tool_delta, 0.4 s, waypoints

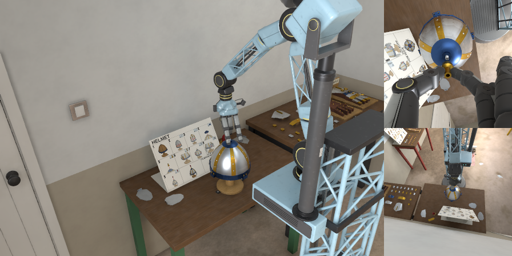R 126 846 1464, 2 100 -4, 27 -4 -96, 6, tips 0 -17 175, 30 103 173, 0 13 178, -30 98 176. Base. Camera 1200, -3 49 87, 100 6 0

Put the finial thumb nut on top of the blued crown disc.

R505500502500500500494t500511495i500505497m500483493r500500500 B500500500
